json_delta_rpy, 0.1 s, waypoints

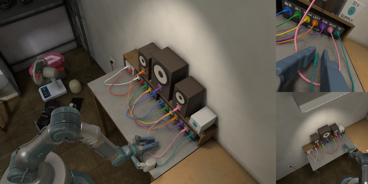R 677 -20 31, 91 18 -38, 24 -96 12, 19. Base. Camera 456 -517 1167, 16 60 -78, 95 -30 -3

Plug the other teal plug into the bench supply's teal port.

{"arm": {"position": {"x": -0.4, "y": 3.2, "z": -17.0}, "rotation": {"roll": -0.2, "pitch": -0.1, "yaw": -0.1}}, "base": {"forward": 0.3, "left": 0.1, "turn_left": 0.0}}
